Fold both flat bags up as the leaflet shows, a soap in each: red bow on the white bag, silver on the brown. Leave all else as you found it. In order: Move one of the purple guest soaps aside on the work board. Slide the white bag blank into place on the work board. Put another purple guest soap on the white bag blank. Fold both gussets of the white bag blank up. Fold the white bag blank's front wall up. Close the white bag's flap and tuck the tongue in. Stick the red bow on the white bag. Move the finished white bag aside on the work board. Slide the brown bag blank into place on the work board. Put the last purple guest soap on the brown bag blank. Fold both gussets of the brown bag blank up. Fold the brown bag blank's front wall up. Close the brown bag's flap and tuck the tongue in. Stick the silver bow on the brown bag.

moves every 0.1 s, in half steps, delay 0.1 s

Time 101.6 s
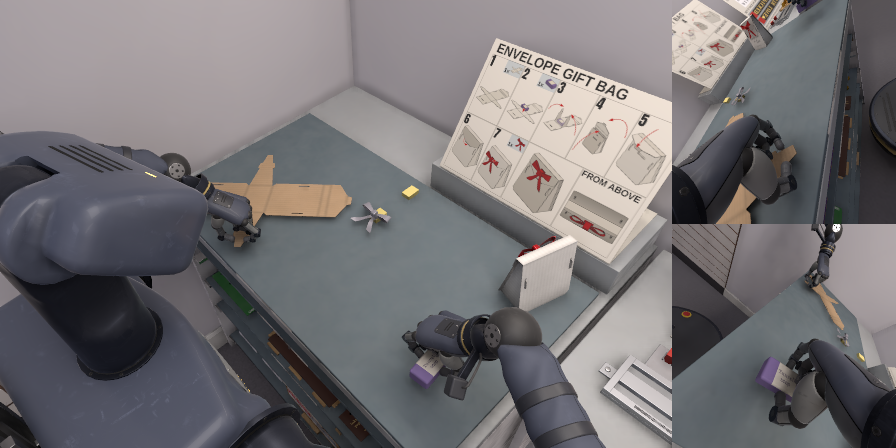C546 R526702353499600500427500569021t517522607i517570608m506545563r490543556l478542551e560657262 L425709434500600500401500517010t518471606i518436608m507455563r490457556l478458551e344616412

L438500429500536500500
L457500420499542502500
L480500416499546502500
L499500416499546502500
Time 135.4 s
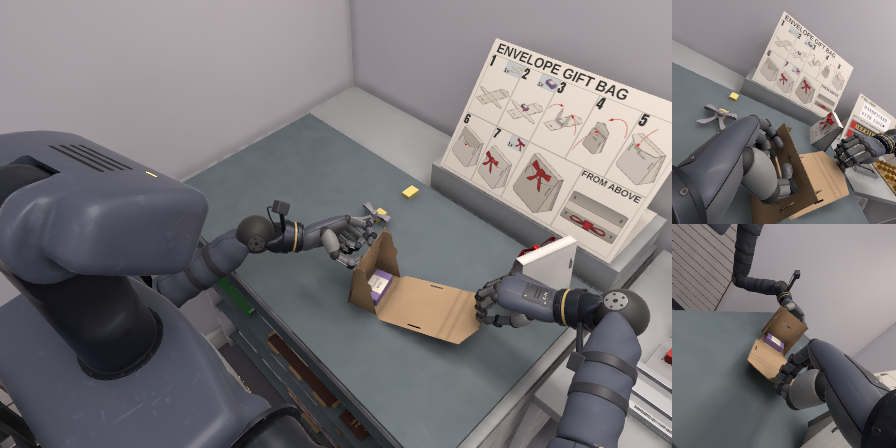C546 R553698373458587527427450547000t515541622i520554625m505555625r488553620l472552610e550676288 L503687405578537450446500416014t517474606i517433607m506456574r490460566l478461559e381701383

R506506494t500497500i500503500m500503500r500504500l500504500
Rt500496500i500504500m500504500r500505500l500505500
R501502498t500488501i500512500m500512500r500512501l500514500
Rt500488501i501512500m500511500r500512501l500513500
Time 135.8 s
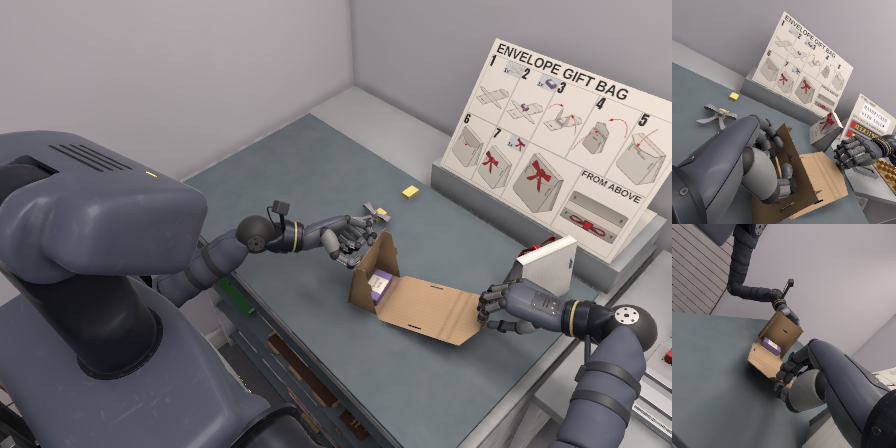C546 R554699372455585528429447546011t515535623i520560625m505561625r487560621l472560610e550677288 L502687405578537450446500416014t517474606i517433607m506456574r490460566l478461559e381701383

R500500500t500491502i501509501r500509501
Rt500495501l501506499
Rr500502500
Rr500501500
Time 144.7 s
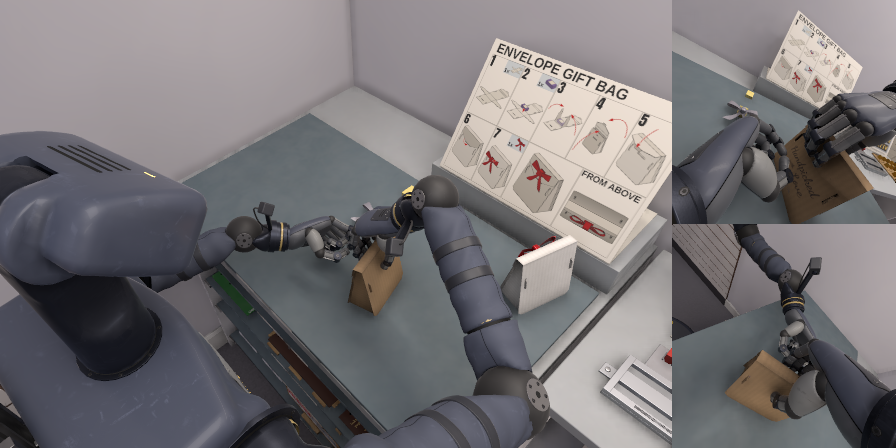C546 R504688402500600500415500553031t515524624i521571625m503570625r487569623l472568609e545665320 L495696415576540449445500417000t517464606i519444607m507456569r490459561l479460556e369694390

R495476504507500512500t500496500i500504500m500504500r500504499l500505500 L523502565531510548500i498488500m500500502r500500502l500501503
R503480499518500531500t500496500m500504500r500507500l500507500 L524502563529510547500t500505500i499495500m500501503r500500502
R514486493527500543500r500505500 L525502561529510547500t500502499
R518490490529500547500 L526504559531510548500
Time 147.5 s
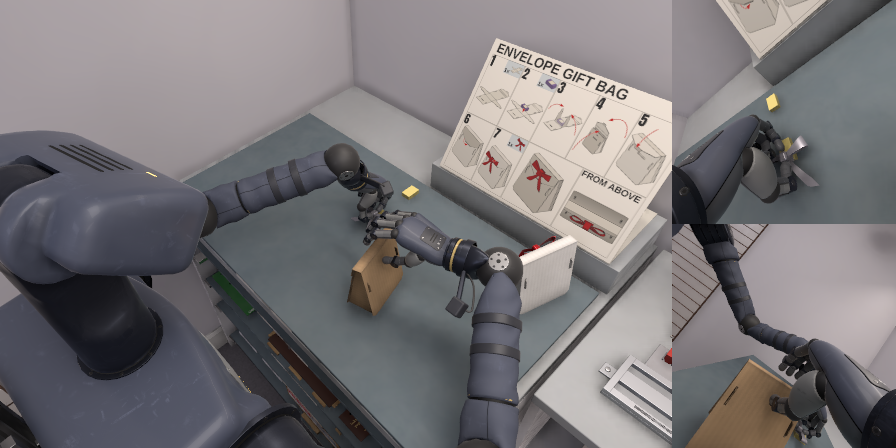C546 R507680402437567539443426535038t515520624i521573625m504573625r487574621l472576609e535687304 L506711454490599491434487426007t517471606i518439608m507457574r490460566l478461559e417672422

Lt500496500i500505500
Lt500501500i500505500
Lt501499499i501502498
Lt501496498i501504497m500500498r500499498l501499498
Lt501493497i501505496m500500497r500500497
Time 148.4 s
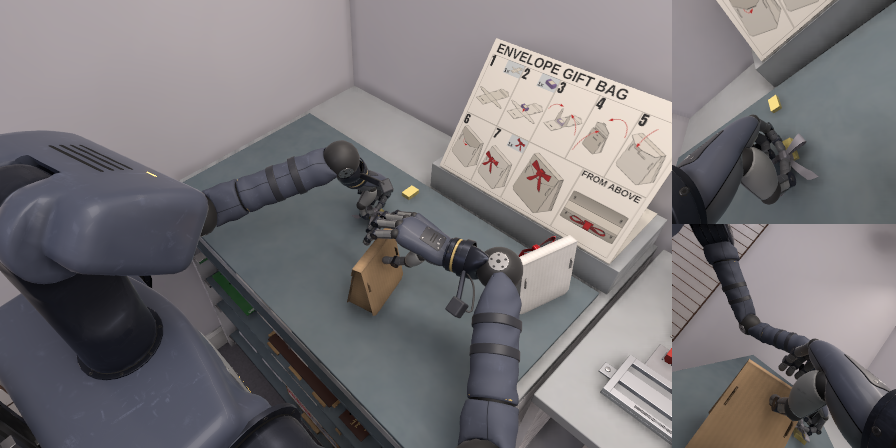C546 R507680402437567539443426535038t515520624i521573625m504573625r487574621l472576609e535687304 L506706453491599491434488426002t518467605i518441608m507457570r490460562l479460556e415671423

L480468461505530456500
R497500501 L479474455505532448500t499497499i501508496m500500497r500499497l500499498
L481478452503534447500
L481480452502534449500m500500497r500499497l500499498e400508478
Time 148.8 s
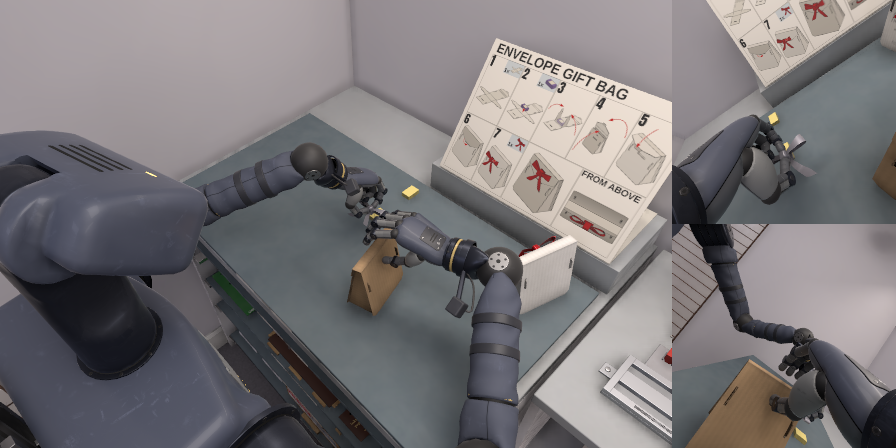C546 R507680402437567539443426535038t515520624i521573625m504573625r487574621l472576609e535687304 L504700446517598493421509439001t518466605i518442608m507457567r490459559l479460554e399675421

L481480452503534447500e406498480
L481480452503534447500
L483484456503532452500m500499498r500499499l500499499
L487486465503526459500e455490488
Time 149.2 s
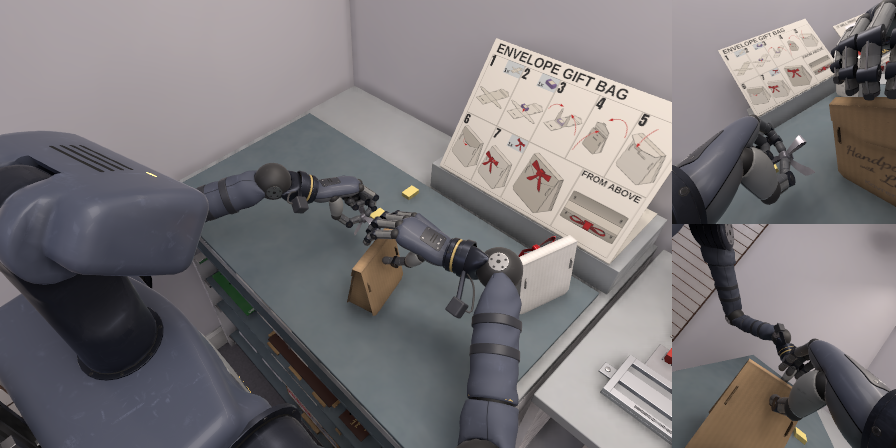C546 R507680402437567539443426535038t515520624i521573625m504573625r487574621l472576609e535687304 L501695435549586487418541461001t518466605i518443608m507457564r490459557l478459552e380676417

L488490474501520465500e475520472
L491490473501520465500e496562443
L488488466503524462500e518594416
L486488463505528456500e533596407
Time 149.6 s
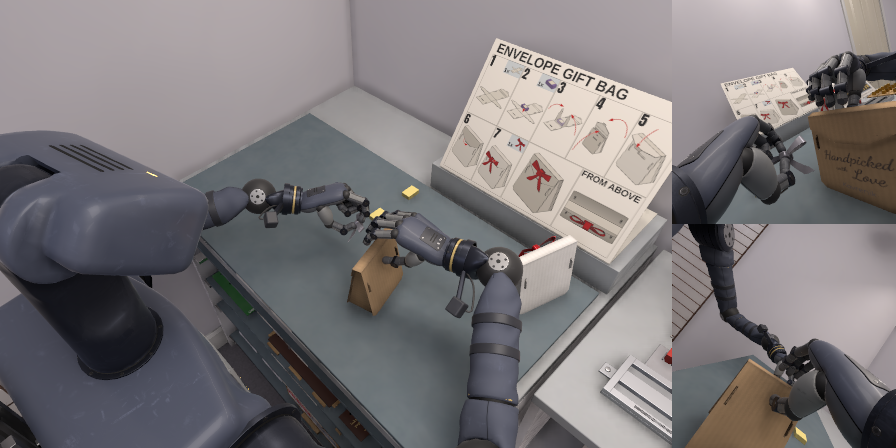C546 R507680402437567539443426535038t515520624i521573625m504573625r487574621l472576609e535687304 L499692428568570478427563475001t518466605i518443608m507456563r490458556l478458551e373680411

L487486458505532451500e548582414
L488484456505534448500t500496499i502508496m500499500r499499499
L486484455505534448500
L488486456504534450500
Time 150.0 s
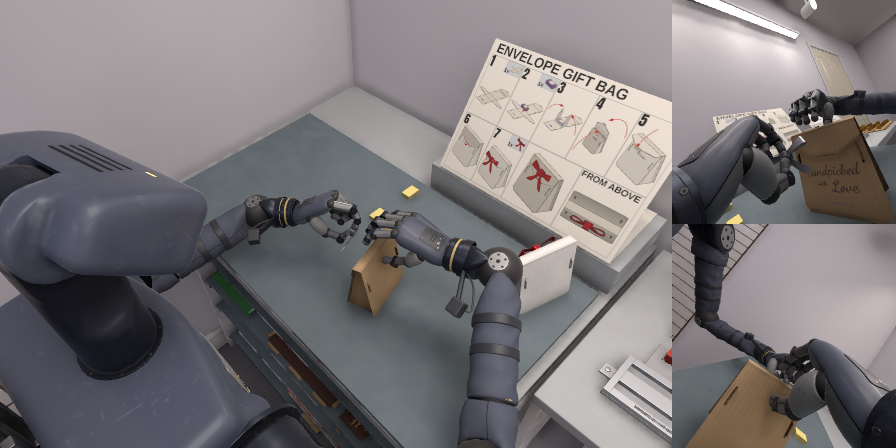C546 R507680402437567539443426535038t515520624i521573625m504573625r487574621l472576609e535687304 L496687418583541461453588493001t518466606i519444608m507455563r490457556l478458551e385699390

L492488464503528459500
L497490472502522471500
L498494484503512485500
L500498493502506494500
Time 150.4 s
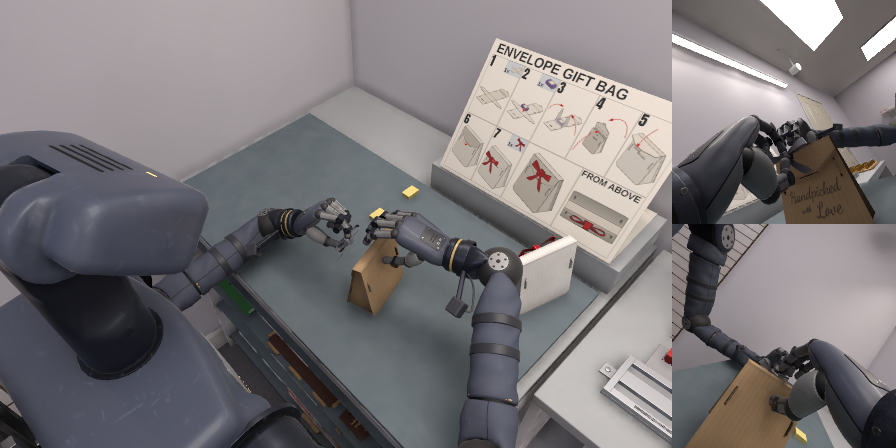C546 R507680402437567539443426535038t515520624i521573625m504573625r487574621l472576609e535687304 L494684411583519447478598501001t518466606i520444608m507455563r489457556l478458551e394702387

hold
hold
R504500498500504500500 L514500493
R505500496500508500500 L527502484
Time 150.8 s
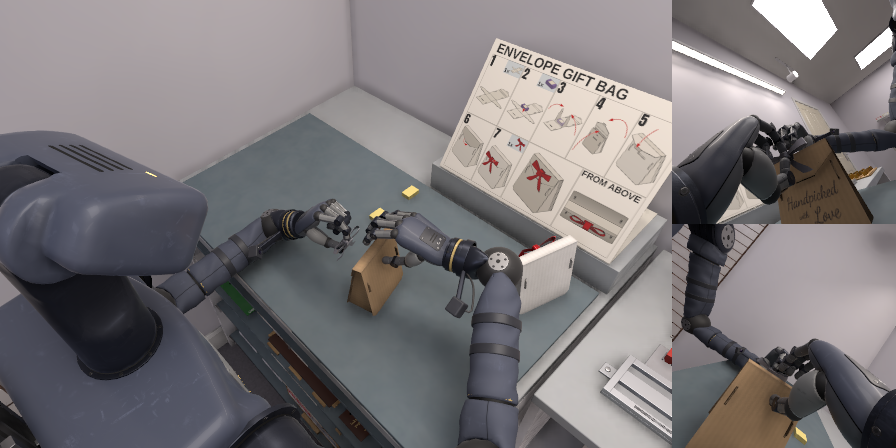C546 R507680402437567539443426535038t515520624i521573625m504573625r487574621l472576609e535687304 L494684410582518446479598502001t518466606i520445608m507455563r489457556l478458551e395702387

R505500496 L533502478
L531500477
L529502481
L527504484
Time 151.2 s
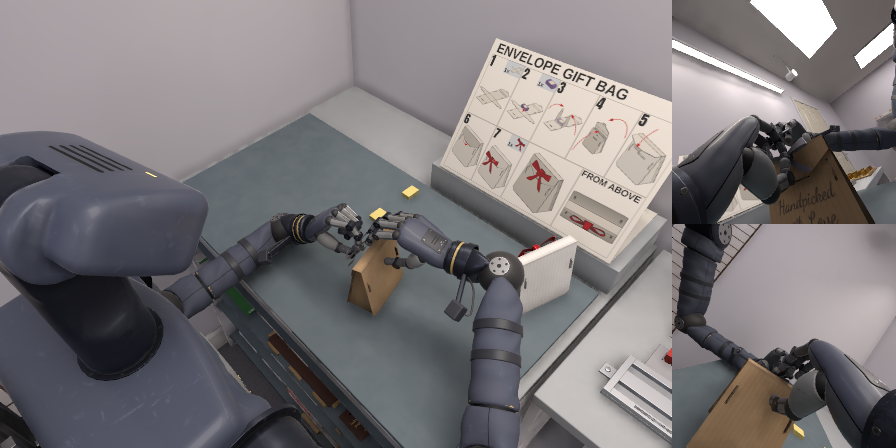C546 R508680401438567541444426537038t515520624i521573625m504573625r487574621l472576609e535688302 L500684406582519446479598502001t518466606i520445608m507455563r489457556l478458551e398703386

L525504483499500502500e512500500
L526504481
Ri501507501 L520502484
R493504503 L511502490
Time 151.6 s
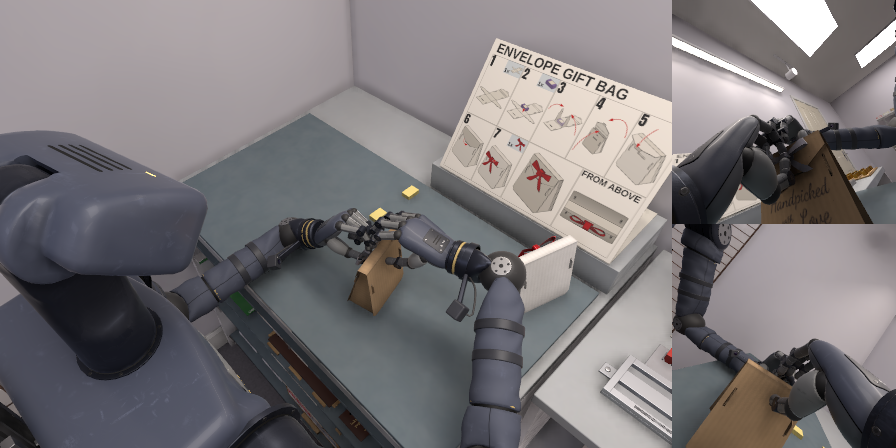C546 R508680401438567541444426537034t515519624i521564623m504572625r487574621l472576609e536687302 L505684404582518446479598502001t518466606i520445608m507455563r489457556l478458551e401704385

Ri501511502m500501501 L498500499
Rt500502500i500513502m500502501 L487498506
Ri500513502m500501500 L476498515
Ri500512502 L471494519
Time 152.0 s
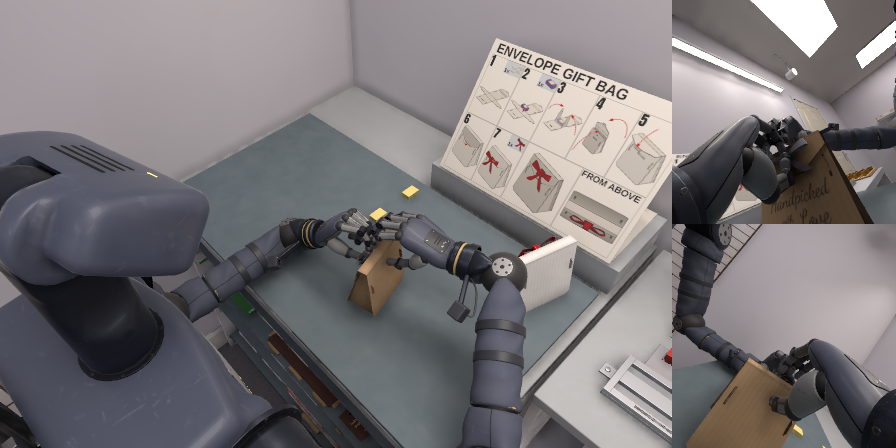C546 R509680401438567541444426537036t515520624i521569624m504574626r487574621l472576609e536688302 L504685404582519446479598501001t518466606i520445608m507455563r489457556l478458551e400704385

L481496511
Rt500499500i500497500 L493498503
Ri500494500
Ri500494500
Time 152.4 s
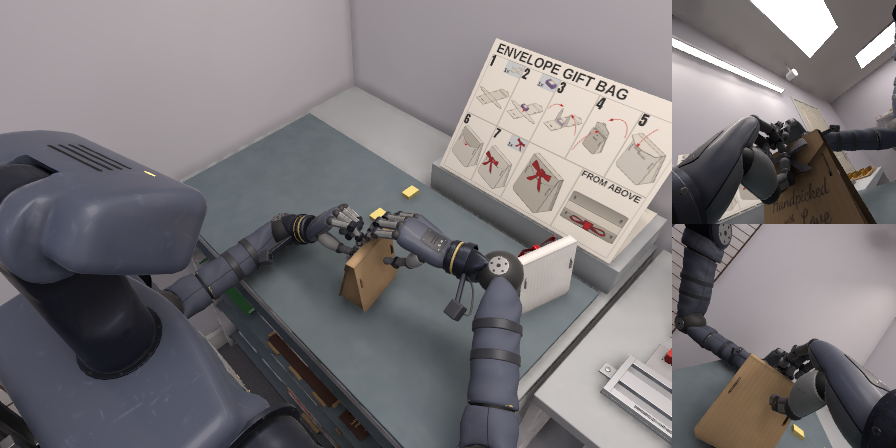C546 R508680401438567541444426537041t515521624i521579626m504574625r487574621l472576609e535688302 L500684407582519446479598502001t518466606i520445608m507455563r489457556l478458551e398703386

hold
hold
hold
L492506505500506500500t500497499i500504497
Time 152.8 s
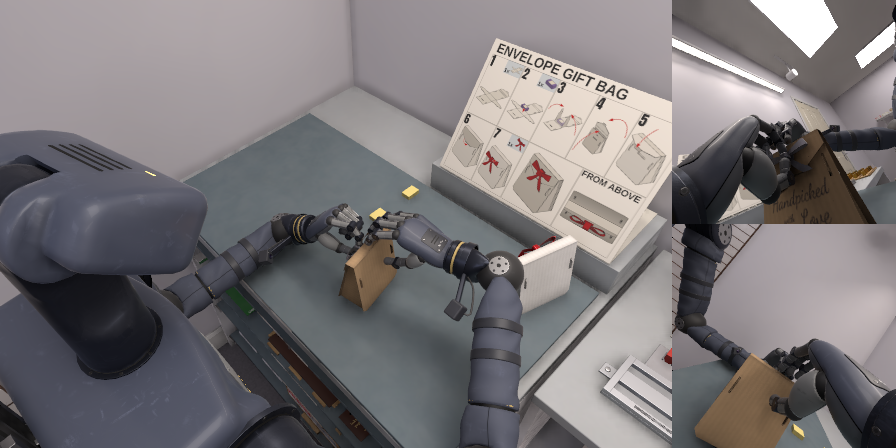C546 R508680401438567541444426537039t515520624i521573626m504574625r487574621l472576609e535688302 L500684407582519446479598502001t518466606i520445608m507455563r489457556l478458551e398703386

L484512511500512500500t500499500i500501499
L486508510t500501500i500499500
Lt500503500i500498500
L500500500t500504500i500497500
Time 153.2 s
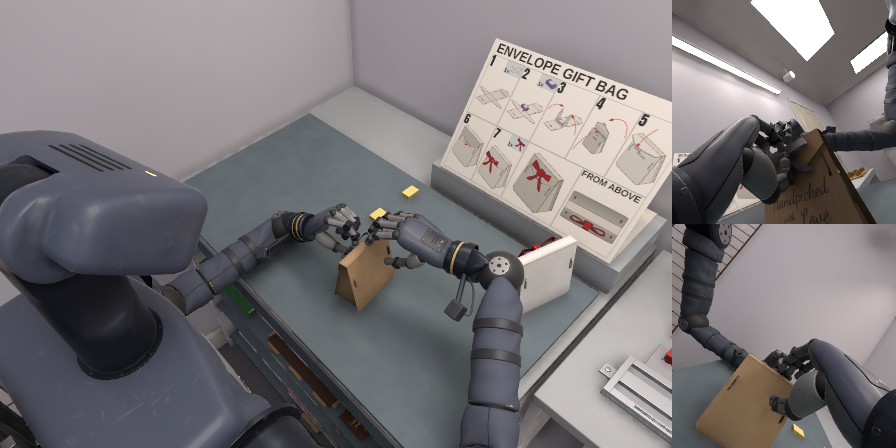C546 R508680401438567541444426537039t515520624i521573626m504574625r487574621l472576609e535688302 L498686408579519442479598503002t518466606i519444608m507455563r489457556l478458551e398702388

Lt500505502i500495500m500500501r500500501
L497502501t499509501i499489500m500501505r500501502l500500503
L495504504t499510501i498491500m500501506r500502506l501502505
L488500507t499509501m500500506r500501504l501503506
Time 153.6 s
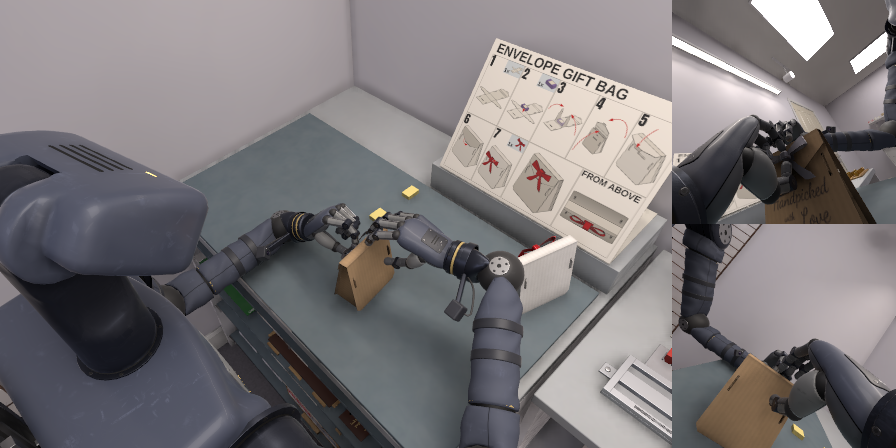C546 R508680401438567541444426537039t515520624i521573626m504574625r487574621l472576609e535688302 L498686408579519442479598503011t518472607i519437608m507455564r490457557l478458552e398702388

L482494512t499506499m499500506r501503504l500501503
L474488519t500498499m499501505r501502503l500500502
L469486523t500494499r500501503l501500502e480492516
L478492516l501501503e484492514
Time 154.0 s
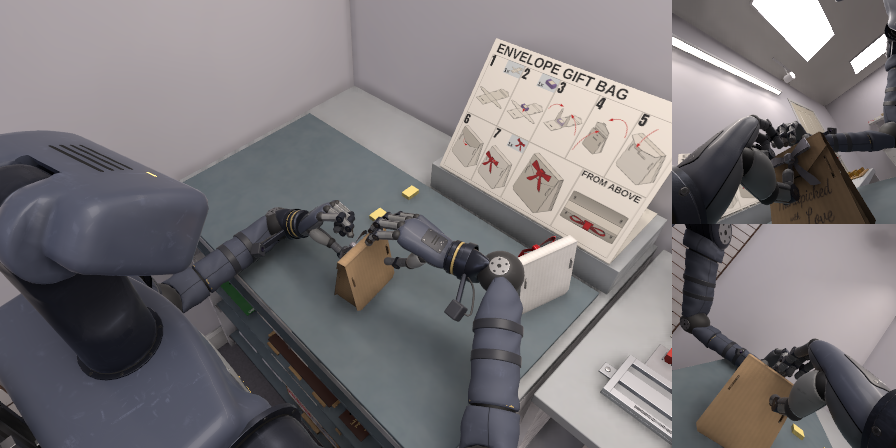C546 R508680401438567541444426537039t515520624i521573626m504574625r487574621l472576609e535688302 L493684412579519442479598503020t517479606i517432608m506456573r490461563l478460557e395701390

Lr500500502l500500501
L500500500r500499501l500500501
Lr500499501
R501498498t500496500i500504500m500504500r500504500l500504500 L498496499t500504500i499495499
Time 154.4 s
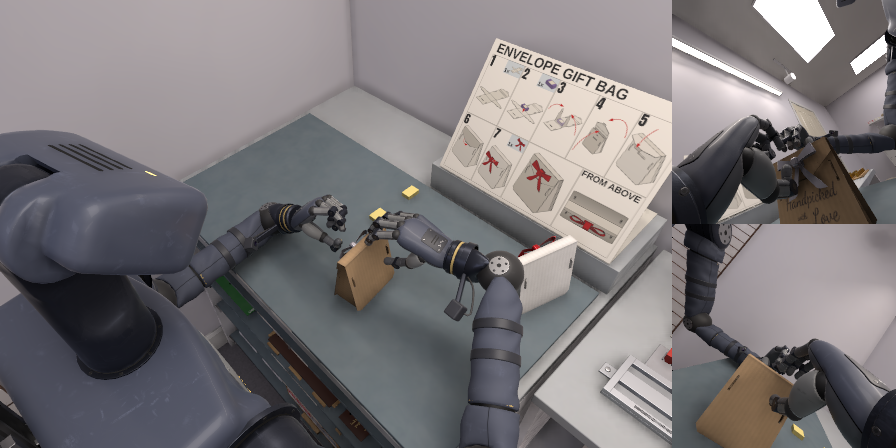C546 R508680401438567541444426537039t515520624i521573626m504574625r487574621l472576609e535688302 L491684413579519442479598503015t517475606i517432608m506457574r490461565l478461559e394700391

R511488490t500487500i500513500m500512500r500513500l500512500 L487486501t499512504i498487504
R523476479t500480500i500520499m500518500r501516501l501516499 L476470504t497515510i498486509
R535460463t500479500i500520499m500520500r501517500l501516496e530486472 L462450504t498511509
R540448449t500486500i500514500m500514500r500513500e535482463 L449436505i499495505
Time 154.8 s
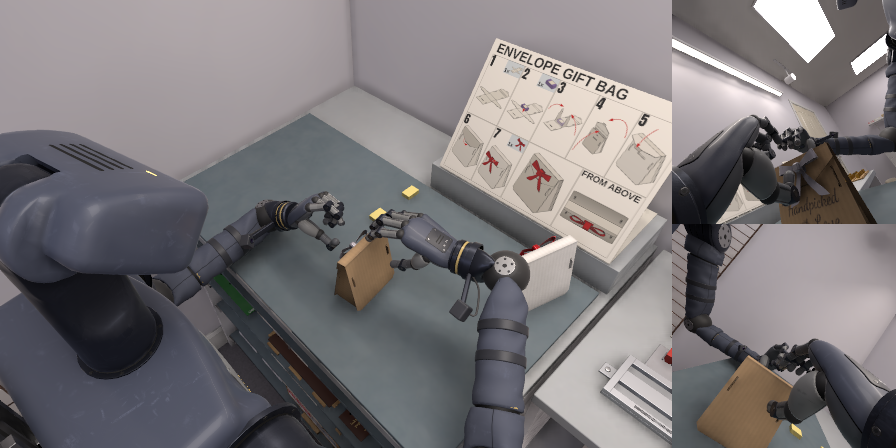C546 R510678399438567541444426537063t515508625i521586626m504586625r487586622l472589609e537687301 L489680414579519442479598503032t516485611i515420613m506457574r490460566l479461560e392700391

R536442440r500509500l499507497 L444430506t500502502
R530440438t500498500i500501500l499503499 L445434505
R524440437l500502499 L455444504
R523442439 L469460504e493500496
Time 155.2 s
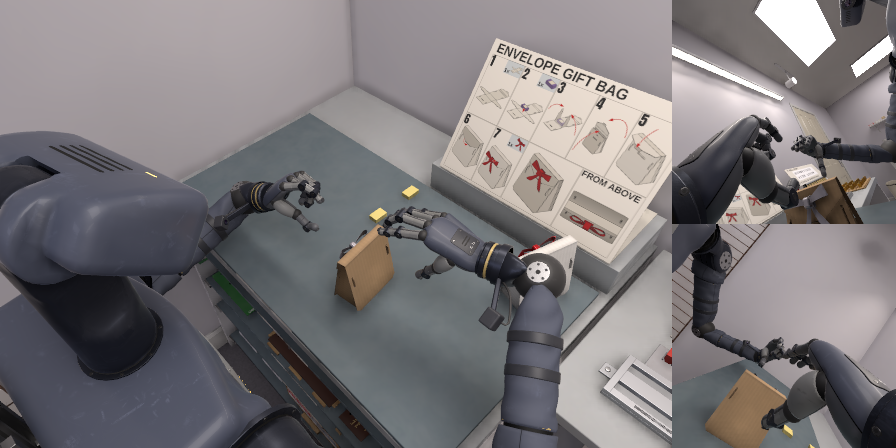C546 R518664386438567541444426537091t515494625i521600626m504599625r488600622l472600605e545683290 L476665415579519442478598503040t515491617i514415618m506457574r490460566l479461560e380697393

R519454448 L484478502e507506493
R514468464
R507484481l499502499
hold
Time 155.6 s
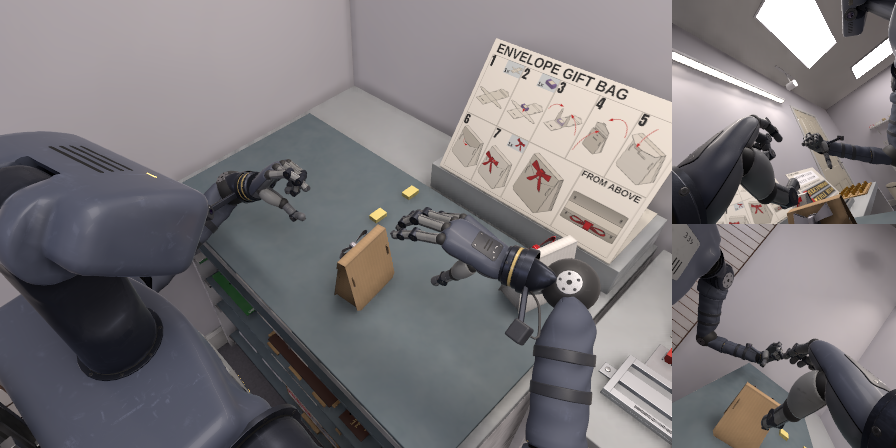C546 R522656376438567541444426537091t515494625i521600625m504599625r488600622l473598606e548680285 L473661415579519442479598503040t515491617i514415618m506457574r490460566l479461560e381697392

hold
R499500502
hold
hold
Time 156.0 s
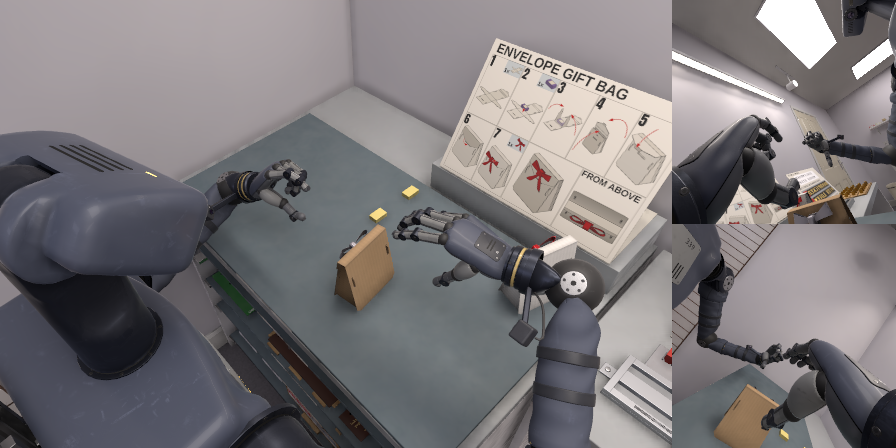C546 R522655376438567541444426537091t515494625i521600625m504599625r488600622l472598606e548680285 L473661415579519442479598503040t515491617i514415618m506457574r490460566l479461560e381697392

hold
hold
hold
hold
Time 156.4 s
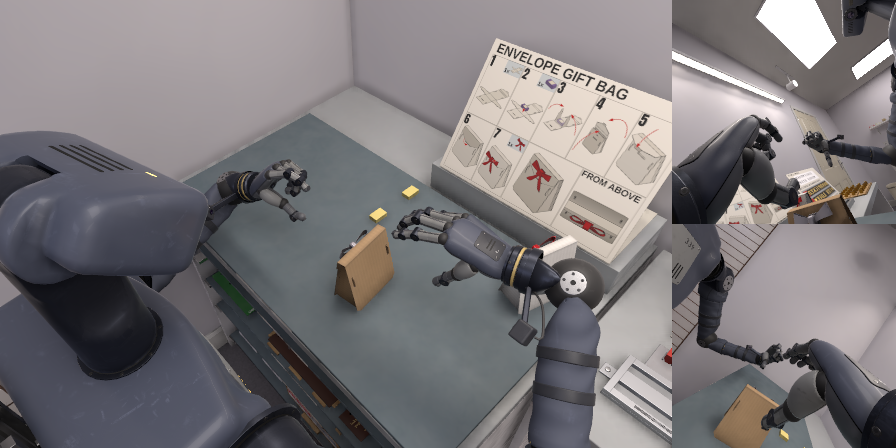C546 R522655376438567541444426537091t515494625i521600625m504599625r488600622l472598606e548680285 L473661415579519442479598503040t515491617i514415618m506457574r490460566l479461560e381697392

hold
hold
hold
hold
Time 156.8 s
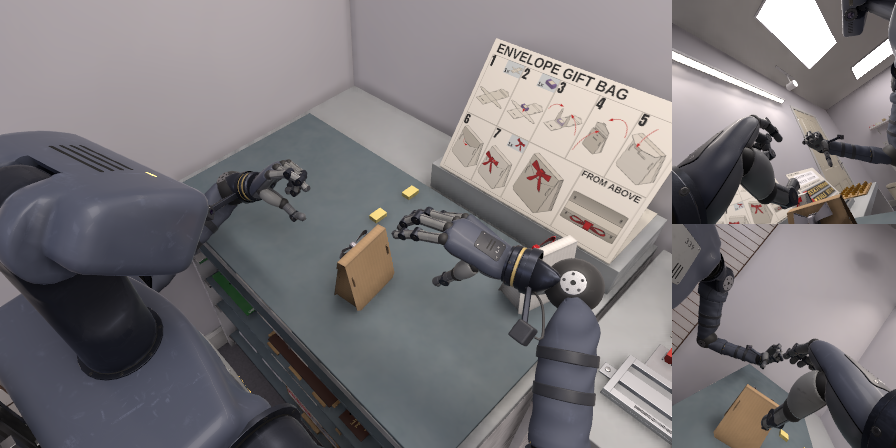C546 R522655376438567541444426537091t515494625i521600625m504599625r488600622l472598606e548680285 L473661415579519442479598503040t515491617i514415618m506457574r490460566l479461560e381697392

done
